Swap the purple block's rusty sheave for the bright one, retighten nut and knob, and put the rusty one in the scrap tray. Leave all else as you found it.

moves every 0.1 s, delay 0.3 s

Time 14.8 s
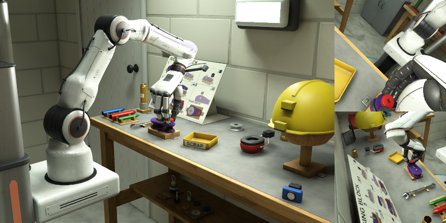C515 R502612641500600501443501418021t522546676i534588678m508587678r486559580l469559572e452520595

R500498499500448499500
R500498499500447499500
R500499499500447499500
R499499499500448499500
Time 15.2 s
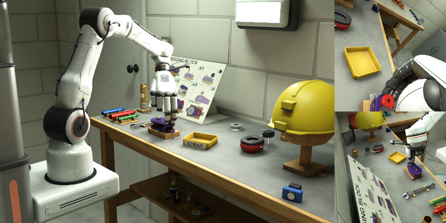C515 R502612641500600500517500402021t522546676i534588678m508587678r486560579l469559572e441513592

R499499499501450499500
R499499499501449499500
R499499499501449499500
R499499499501452499500
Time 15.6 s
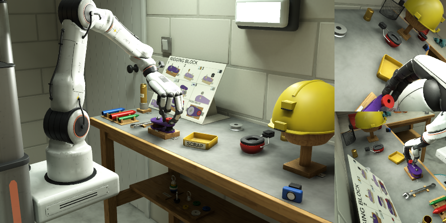C515 R501612641499600499582500443021t521545676i534587678m508587678r486560579l469559572e428505575

R499499499501461500500
R499499498502469500500
R499500499502475500500
R499500499501478500500
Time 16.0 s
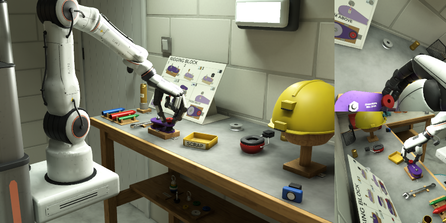C515 R501612641500600498599500514021t521545676i534587678m508587678r486560579l469559572e418503556

R499500499501481500500
R499500499501483500500
R500500499501484501500
R500500499501485501500
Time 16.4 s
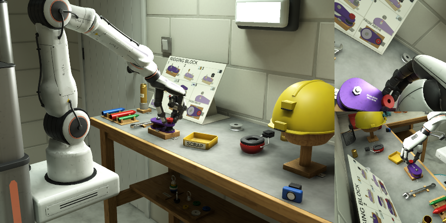C515 R501612640501600499588500547021t521545676i534587678m508587678r486560579l469559572e413503551

R499500499501486501500t500516495r499501500
R499500499501485501500
R500500499500484501500
R500500499500484501500
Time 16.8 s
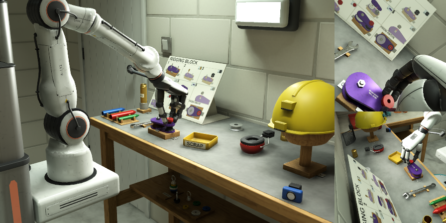C515 R502612640502600499572499570021t521545676i534588678m508587678r486560579l469559572e412503551

R499500499500482501500
R499500499501481501500
R500500499501479502500
R500499499500474502500
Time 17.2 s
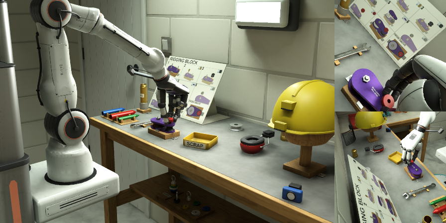C515 R502612640502600499552500585021t521546676i534588678m508587678r485561580l469559572e413503553

R500499499500470501500
R500499499500467501500
R500499499500462502500
R501499500500456502500
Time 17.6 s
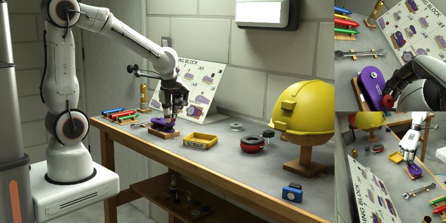C515 R502612640502600499519500598021t521545676i534588678m508587678r485561580l469559572e419503557

R501499500499453502500
R501499500499452502500
R501499500499459502500
R501499500499470502500
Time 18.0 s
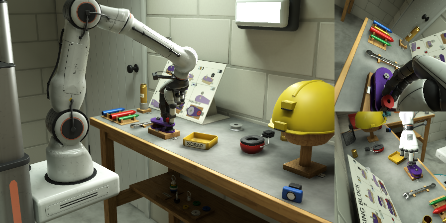C515 R502612640503600501460501592021t521545676i534587678m508587678r485561580l469559572e433504565

R500499500498485502500
R500499499498495501500
R500499499
hold
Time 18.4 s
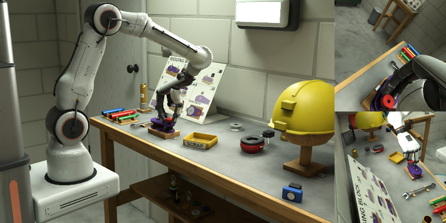C515 R502612640502600501419500558021t521545676i534588678m508587678r485561580l469559572e448510574

Rt500512497i499492498m500495498
Rt500504499i500497499m500498499
Rt500499500i500501500m500501500
Rt500499500m500501500
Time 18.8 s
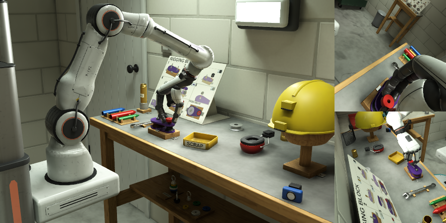C515 R502612640501600500418501557021t521545676i534588678m508587678r485561580l469559572e449511575

Rt500498500i499502500m500502500
Rt500498500i500502500m500502500
Rt500494500i500507500m500507500r500499502l500499502
Ri500507500m500507500r500498506l500500504
Ri500504500r500499505l501497507
Rr500498509l501499504
R499499499500502500500t500499501l501497505
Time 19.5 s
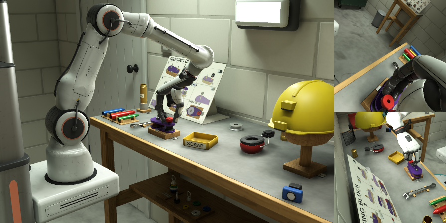C515 R502612640501600500418501557030t521541676i534592678m509592678r485560580l469559573e449511575

R499499499500511500500r500499506l501498504
R499499499500522500500l501498504
R499499498501536500500r500500502l501500503
R498499498501546499500
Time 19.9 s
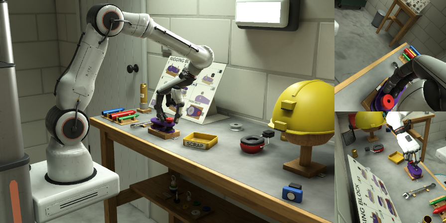C515 R502612640501600500418501558039t521537676i534597678m509597678r486557590l469557580e449511575

R498498498501548499500
R498499499501547498500
R499499499501541498500
R498499499501534498500
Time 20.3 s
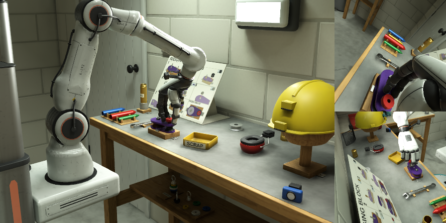C515 R502612640500600499455501589039t521537677i534596678m509597678r486557594l470555584e439506568

R499499499501531498500
R499499499500528498500
R499499499500524498500
R499499500500521498500
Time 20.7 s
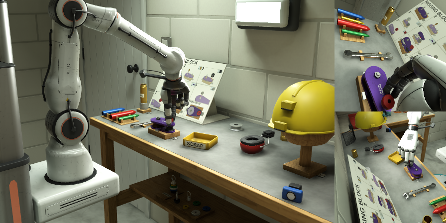C515 R502612640499600499516501599039t521537677i534596678m509597678r486557594l470555585e422503559

R499499500500519499500
R500499500500517499500
R500499500500516499500
R499500500500515499500
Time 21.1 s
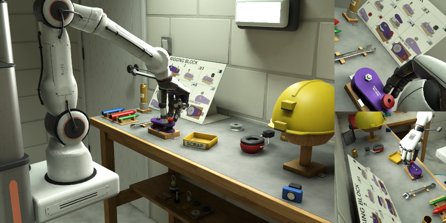C515 R502612640500600500548500588039t521537677i534596678m509597678r486557594l470555585e414503554

R499499500500515499500
R500499500499516499500
R500500500499516500500
R500500500499516500500
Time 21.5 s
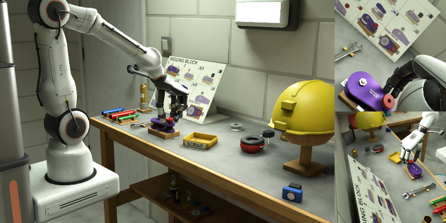C515 R501612640500600500571500571039t521537677i534596678m509597678r486557594l470555585e412503551

R500499499499518499500
R500499500499522499500
R500499500500525499500
R501500501500527499500
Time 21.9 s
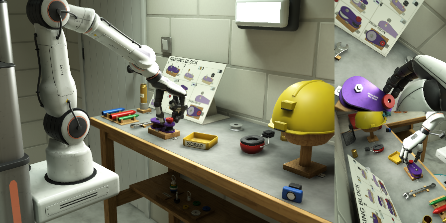C515 R501612640500600500586500552039t521537677i534596678m509597678r486557594l470555585e412503550

R501500500499535500500
R501500501499544501500
R500500501499550500500
R500500501498550500500
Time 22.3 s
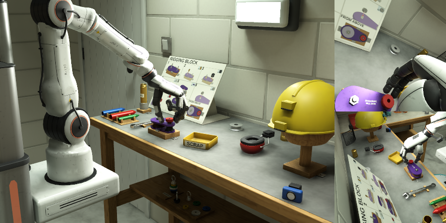C515 R501612641501600501598499517039t521537677i534596678m509597678r486557594l470555585e415503553

R500501501498551501500
R500501501499552502500
R501501500499552502500
R500501499499550502500
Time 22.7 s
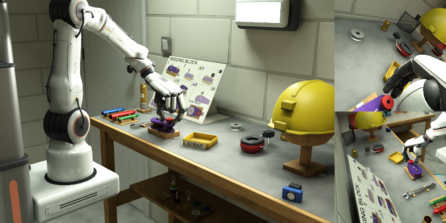C515 R502611641501600502590500457039t521537677i534596678m509597678r486557594l470555585e425504569

R500502499499552502500
R500501500500552502500
R500501499500552502500
R500501498500551501500
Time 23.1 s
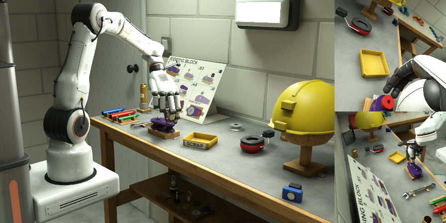C515 R502611641502600501535500406039t521537677i534596678m509597678r486557594l470555585e437511588

R501501498501552501500
R500499499502551501500
R500499499502542501500
R500499499502531501500
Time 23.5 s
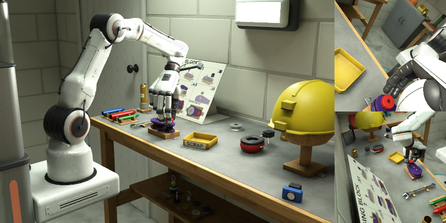C515 R502612641502600499450500413039t521537677i534596678m509597678r486557594l470555585e450519596

R500498499502518501500
R499498499
hold
Rt500504500i500496500m500498500
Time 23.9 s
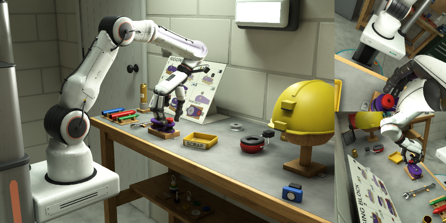C515 R503612641502600498408501460039t521537677i534596678m509597678r486557594l470555585e456520592

Rt500506500i500494500m500492500
Rt500506500i500493500m500489500
Rt500506500i500493500m500495500
Rt500505500i500497500
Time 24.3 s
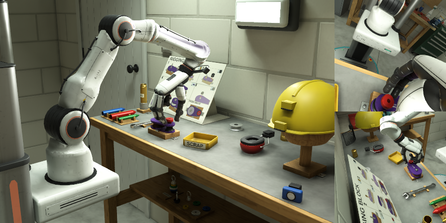C515 R502612641501600500407501465039t521537677i534596678m509597678r486557594l470555585e457520591

Rt500503499i499497499m500497499
Rt501509497i498494498m500493498r500501497l500501497
Rt501512496i498492497m500492497r500500496l501500496
Rt501513496i499491497m500492497r500500496l501501496
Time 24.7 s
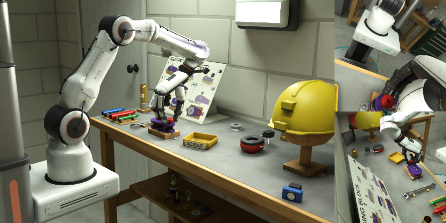C515 R502612641501600500407501464024t521544677i534589679m509590678r486557594l470555585e457520591

Rt501515495i499491497m500491496r500500496l501501496
Rt501516495i499490497r500500496
Rr500501496l501501497
Rr500501496l500501497
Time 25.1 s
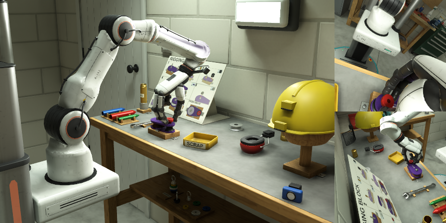C515 R502612641501600500407501464021t521546676i534588678m509588678r486557589l470556580e457520591

R500499499500499500500i498491497r500501496l500501497
R500499499500490500500
R500499499500479500500r500501497l500501497
R500499499500466500500
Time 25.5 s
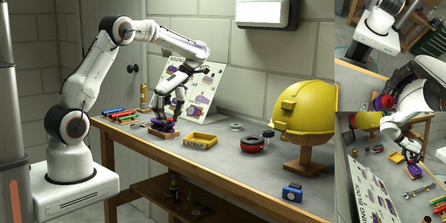C515 R502612641501600500407501464021t521546676i535588678m509588678r486558584l470558576e457520591

R500499500500455499500r499502498l500501498
R500498500499449499500
R500498500499448499500
R500499499499448499500r500502499
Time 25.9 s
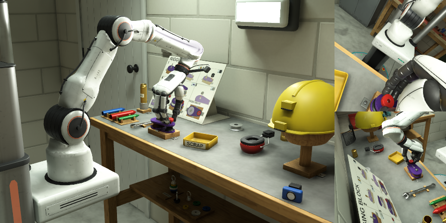C515 R502612641500600501427501431021t522546676i534588678m509588678r486559581l469559573e455520594

R500498499499448499500
R500498499499448499500
R500498499500448499500
R500498499500448499500
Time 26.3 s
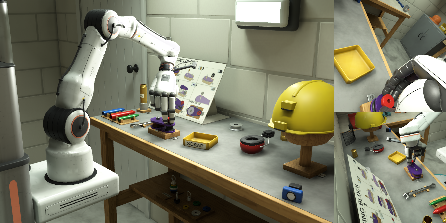C515 R502612641500600501497501400021t521546676i534588678m509588678r486561580l469559572e444515594

R500498499500448499500
R500499499501450499500
R500499498501449499500
R500499498501450499500
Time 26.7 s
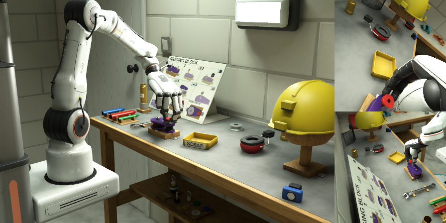C515 R501612641499600500569500427021t521545676i534588678m509588678r486562579l469559572e431507581

R500499499501451499500
R499499499502460499500
R499499499502470500500
R500499499502473500500
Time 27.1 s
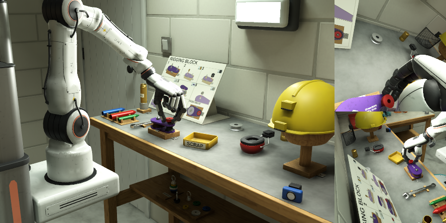C515 R501612641500600498600500496021t521545676i534587678m509587677r486562579l469559572e420503561

R500499499501477500500
R500499499501481500500
R500499499501483500500
R500499499501484501500
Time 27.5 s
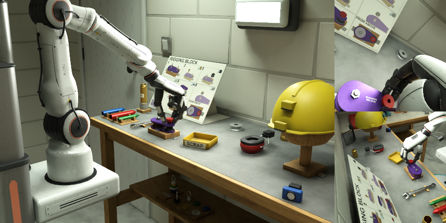C515 R501612640500600499592500538021t521545676i534588678m509587677r486562579l469559572e413503551

R500499499501485501500
R499500499501485501500
R499500499501485501500
R500499499501485501500
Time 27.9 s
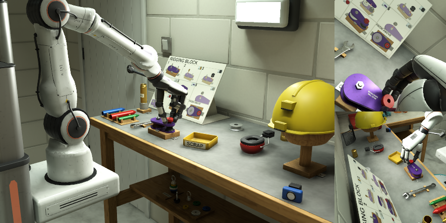C515 R502612640501600499576500565021t521546676i534588678m509587677r486562579l469559572e412503550

R499499499501484501500
R499500500501482501500
R499500500500481501500
R500499499500478501500
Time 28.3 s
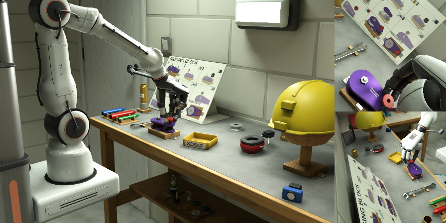C515 R502612640501600499561500579021t522546676i534588678m509587677r486562579l469559572e412503552

R500499500501474501500
R500499500501471501500
R500499499500468501500
R500499500500462502500
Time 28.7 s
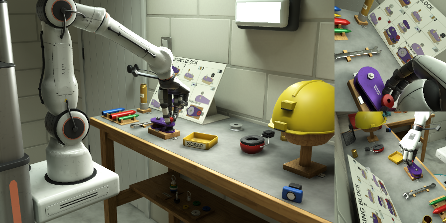C515 R502612640502600499531500595021t522546676i534588678m509587678r486562579l469559572e416503555

R500499500500457502500
R500499500499453501500
R500499500499451501500
R501499500499458502500
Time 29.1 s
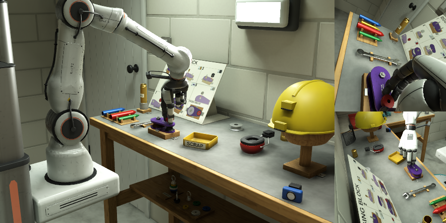C515 R502612640502600500486500599021t522545676i534588678m509587678r486562579l469559572e429504562

R501499500499469502500
R500499499499484501500
R500499499498495501500
hold
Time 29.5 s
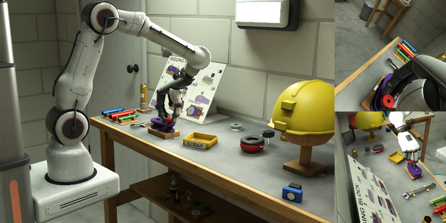C515 R502612640502600501427501568021t522545676i534588678m509587677r486562579l469559572e446509572

hold
hold
hold
Rt500509498i499495499m500495499
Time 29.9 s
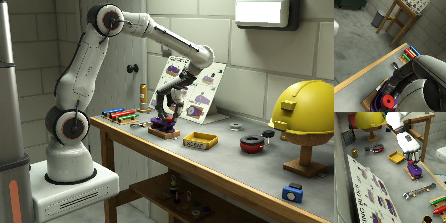C515 R502612640501600500418501557021t522546676i534588678m509587677r486562579l469559572e449511575

Rt500501500i500499500m500499500
Rt500499500i500501500m500501500
Rt500499500i500501500m500501500
Rt500498500i500502500m500502500
Rt500497500i500502500m500503500
Rt500494500i500507499m500508499r500499502l500499502
Ri499505500r500497508l501497508
Rt499496500m500504500r500498505l501498505
Rr500498508l502497505
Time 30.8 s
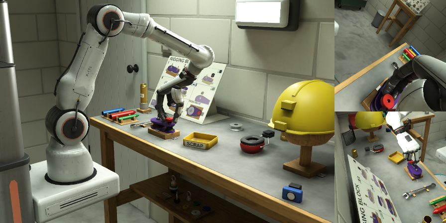C515 R503612640501600500418501557028t522542676i534591678m509591678r486562579l469559572e450511575

R499499499501505500500r500498507l501498504
R499499499501515500500
R499499499500527500500r500500503l500500503
R498499499500540499500
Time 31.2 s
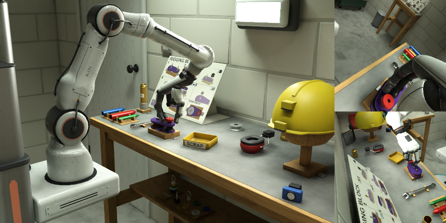C515 R503612640501600499418501557038t522537676i534596678m509597678r486559586l469557578e450511575

R498498498501548499500r500500501l500501502
R498497498501548499500
R499498499501545498500
R498499499501538498500
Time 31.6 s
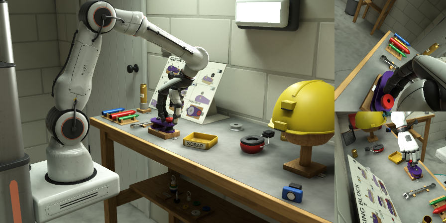C515 R502612640500600499446501584039t521537676i534596678m509597678r486557593l470555583e442507569

R498498499501532498500
R499498499501529498500
R499499500501526498500
R499499500500523498500
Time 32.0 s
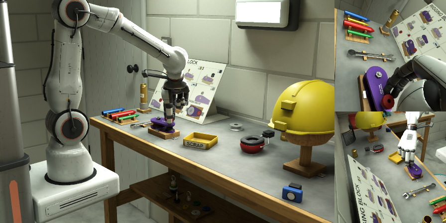C515 R502612640499600499503501600039t521537676i534596678m509597678r486557594l469555584e424503560

R499499500500521499500
R499498500500518499500
R499499500500516499500
R500499500500516499500
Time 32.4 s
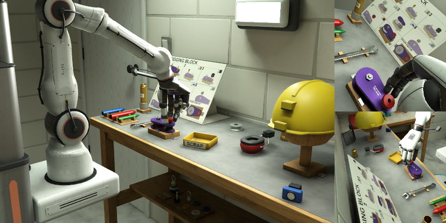C515 R502612640499600500543500590039t521537676i534596678m509597678r486557594l469555584e415503554

R500499500499516499500
R500499500499515499500
R500499500500515499500
R500499500500516499500
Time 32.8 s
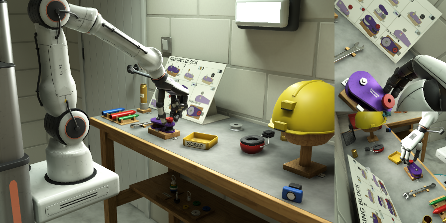C515 R501612640500600500566500575039t521537676i534596678m509597678r486557594l469555584e412503551

R500499500499517499500
R500500500499520500500
R500500500499523500500
R500499500499525499500
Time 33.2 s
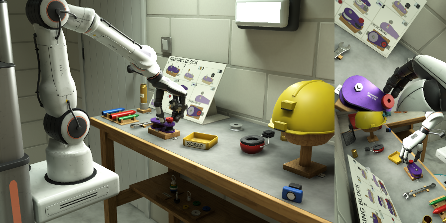C515 R501611640500600501582500557039t521537676i534596678m509597678r486557594l469555584e411503550

R500499501499529499500
R501500501499539500500
R501500501499547500500
R500500501499550500500
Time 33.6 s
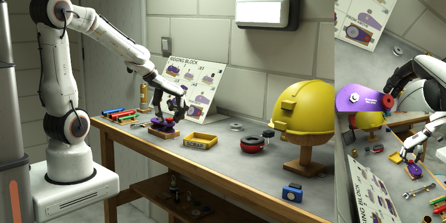C515 R501611640500600501597500524039t521537676i534596678m509597678r486557594l469555584e414503552

R500500501499552501500
R500501501499551501500
R500501501499552502500
R500501500499552502500
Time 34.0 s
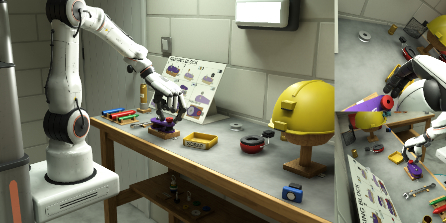C515 R502611641501600502595500468039t521537676i534596678m509597678r486557594l469555584e423503566

R500502500499551502500
R500502499499551502500
R500501499500552502500
R500500499501552502500
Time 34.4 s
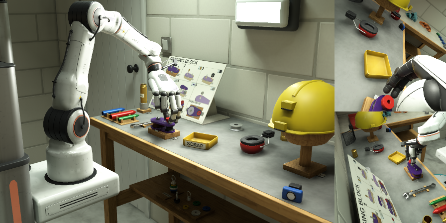C515 R502611641502600501544501410039t521537676i534596678m509597678r486557594l469555584e435510586

R500500499501552502500
R501500499501551501500
R500500499501546501500
R500499498502538501500
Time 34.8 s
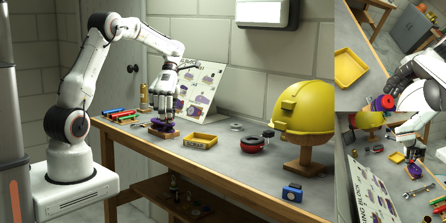C515 R502612641502600500460500408039t521537676i534596678m509597678r486557594l469555584e448518595

R500498499502525501500
R499498499502512501500
hold
hold
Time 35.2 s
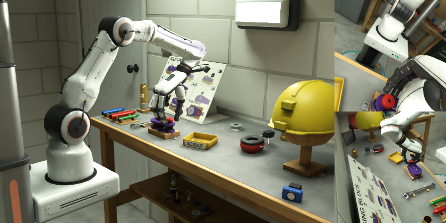C515 R503612641502600498411501455039t521537676i534596678m509597678r486557594l469555584e456520593

Rt500504500i500495500m500496500
Rt500510500i500489500m500490500
Rt500502500i500499500m500499500
Rt501507499i500497499m500497499r500500498l501500499
